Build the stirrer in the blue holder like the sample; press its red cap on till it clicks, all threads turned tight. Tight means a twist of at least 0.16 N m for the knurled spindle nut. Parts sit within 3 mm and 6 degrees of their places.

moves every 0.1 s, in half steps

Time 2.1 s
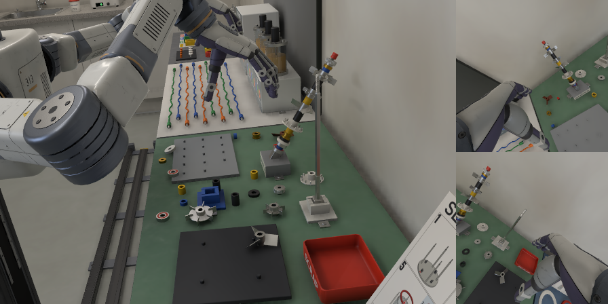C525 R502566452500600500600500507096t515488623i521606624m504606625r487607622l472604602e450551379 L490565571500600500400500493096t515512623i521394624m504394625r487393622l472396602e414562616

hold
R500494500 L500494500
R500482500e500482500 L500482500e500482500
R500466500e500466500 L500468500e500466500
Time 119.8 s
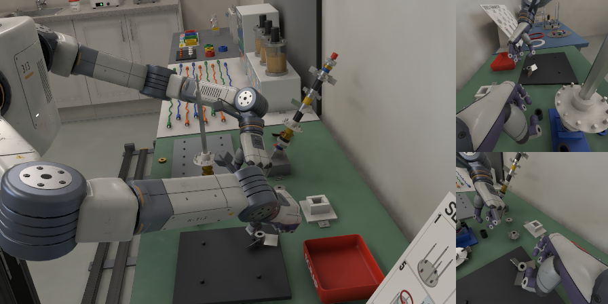C525 R509636443474589537582500558014t518526607i518567608m506543574r490540566l479539559e438570367 L496641492459589482459500591013t517473607i517433608m506456574r490460566l478461559e443593572

L477532493
L483528493
L489524494
L495520496
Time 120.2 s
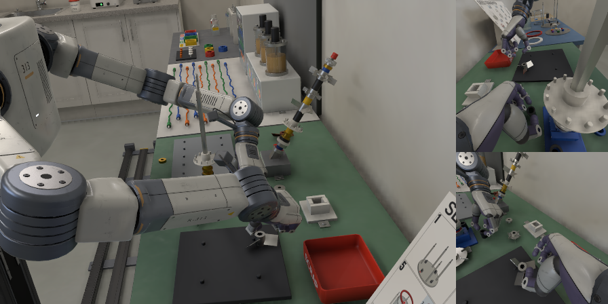C525 R509636443474589537582500558014t518526607i518567608m506543574r490540566l479539559e438570367 L493647491458589482459500591013t517473607i517433608m506456574r490460566l478461559e441596572

L498516499
hold
hold
L500500500
Lt500495500i501505500
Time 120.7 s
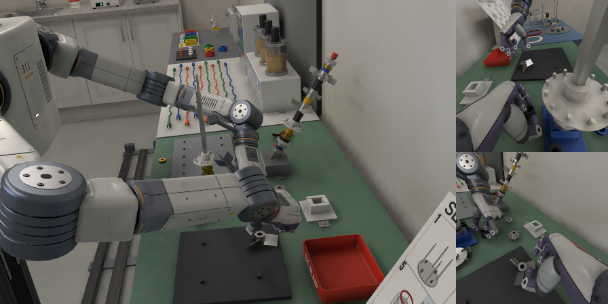C525 R509636443474589537582500558014t518526607i518567608m506543574r490540566l479539559e438570367 L492648491459589482459500591013t518473607i517433608m506456574r490460566l478461559e440597572

hold
Li500505500
Li500505500
Lt500501499i500502499
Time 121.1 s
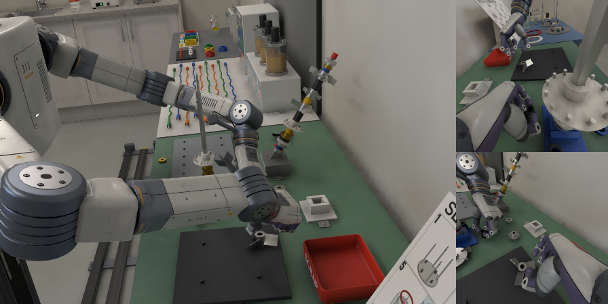C525 R509636443474589537582500558014t518526607i518567608m506543574r490540566l479539559e438570367 L492648491459589482459500591007t517469607i518438608m506456574r490460566l478461559e440597572

Lt500499498i501503498m500500498r500499498l501500498
Lt500496497i501504497m500500497r500500497
Lm500500497r500500497l501500497
Lt501495498i501506498m500500497r500500497
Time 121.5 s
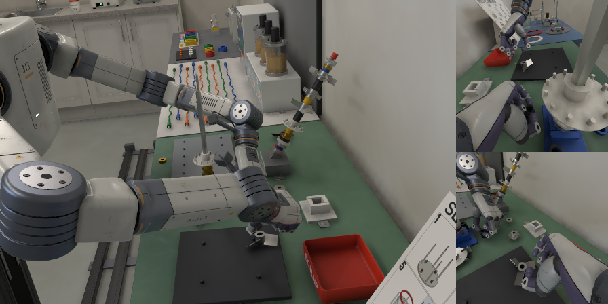C525 R509636443474589537582500558014t518526607i518567608m506543574r490540566l479539559e438570367 L492648491459589482459500591006t518469606i518438607m506456571r490460563l479460557e440597572

Lm500500497r500500497l500500498
L500496500m500500497r500500497l500500498
L500488500t500495498m500500497r500500497l500499498
L500478500m500500497r500500497l500499498
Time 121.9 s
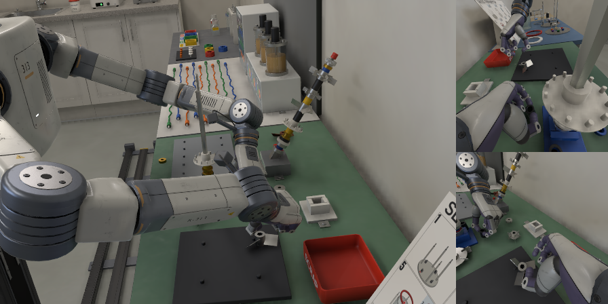C525 R509636443474589537582500558014t518526607i518567608m506543574r490540566l479539559e438570367 L492647491458589482459500591006t518469606i518438608m506456567r490460560l479460554e441597572

L502468501500498500500m500500497l500499498
L503456503500496500500m500500497r500499498l500499498
L506442506500494500500
L512428508500492500500e510466522
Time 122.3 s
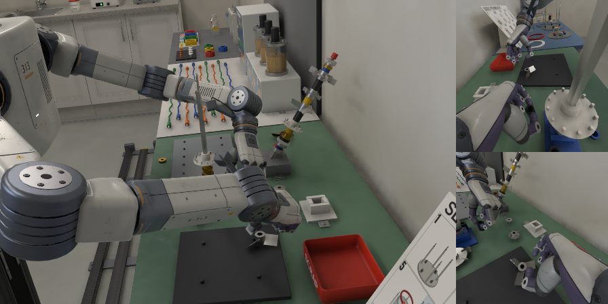C525 R509636443474589537582500558014t518526607i518567608m506543574r490540566l479539559e438570367 L493638492459589480456500590006t518469606i518438608m506456564r491459557l478459552e441594575

L522414516500490500500i501507497m500499499r499499499l500499499e512456523
L529402520500488500500e514452521
L532398525499488502500e513452517
L530392524499488502500r500498499e511450518
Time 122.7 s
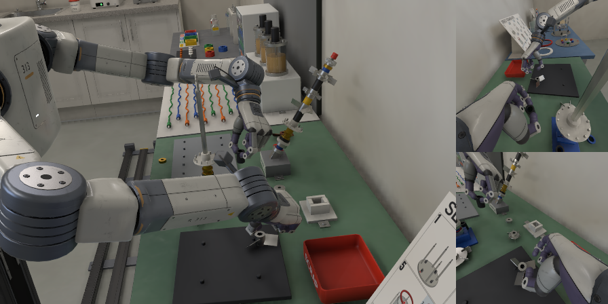C525 R509636443474589537582500558014t518526607i518567608m506543574r490540566l479539559e438570367 L499618496461589477449500586007t518469606i518438608m506455563r490458556l478458551e444585579

L524390524500488500500e508448520
L514388523500488500500e503450524
L501390523500488500500e500450527
L489390522500488500500e496448530
